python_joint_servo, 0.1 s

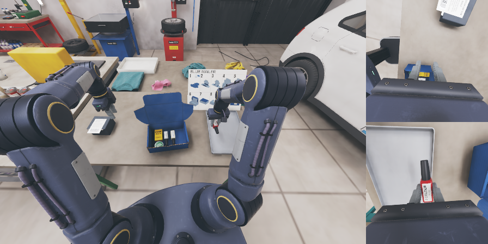R joints -16 30 -36 100 -3 49 -6, 454 -315 995, 0 0 -100, 13 99 0, 27. L joints -28 36 -38 71 1 78 -99, 542 232 1131, 0 0 -100, 100 -8 0, 32. Torso joints 580. Base. Camera 48 -18 1588, 61 -14 -78, -23 -97 0
right.servo_j([-0.283, 0.523, -0.636, 1.751, -0.047, 0.856, -0.110])
right.gripper.move(0.027)
left.servo_j([-0.484, 0.622, -0.658, 1.238, 0.016, 1.359, -1.727])
left.gripper.move(0.032)
torso.move(0.580)
base.move(0.000, 0.000, 0.000)

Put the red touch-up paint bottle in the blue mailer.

right.servo_j([-0.419, 0.567, -0.609, 1.762, -0.049, 0.857, 0.030])
right.gripper.move(0.018)
